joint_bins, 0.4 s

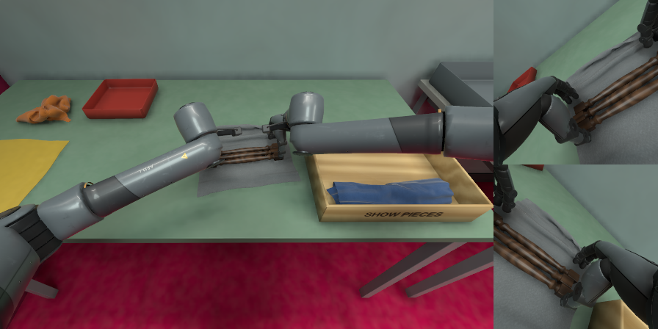R joints 81 55 -97 101 49 -46 76, 651 -94 39, -1 0 -100, 98 18 0, 70, tips 17 3 124, 27 90 125, 6 90 125, -16 90 121. L joints 42 41 -52 105 24 -84 72, 615 112 38, -1 0 -100, -98 -19 1, 70, tips 17 -3 124, 28 -90 125, 6 -90 125, -16 -90 121. Torso joints 584. Base. Head 0 49. Camera 128 0 536, 66 0 -75, 0 -100 0

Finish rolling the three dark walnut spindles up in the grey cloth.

132 132 130 132 134 125 124 187 128 128 128 128 128 128 128 128 128 128 128 128 134 132 129 132 135 124 129 187 128 128 128 128 128 128 128 128 128 128 128 128 126 128 128 128 128 128
